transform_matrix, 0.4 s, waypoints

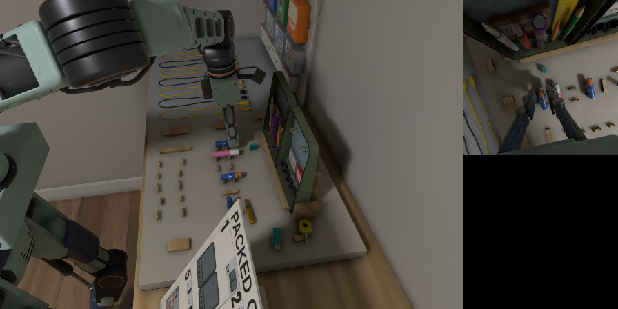R 529 186 65, 9 -1 -100, 0 -100 1, 26. Base. Camera 449 -481 618, 8 73 -68, 99 -15 -4
matrix: 0.996 0.004 0.087 0.529 0.005 -1.000 -0.007 0.186 0.087 0.008 -0.996 0.065; gripper: 0.026
base: 0.000 0.000 0.000

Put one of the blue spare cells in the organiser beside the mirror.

matrix: 0.996 0.004 0.088 0.529 0.005 -1.000 -0.007 0.186 0.088 0.007 -0.996 0.057
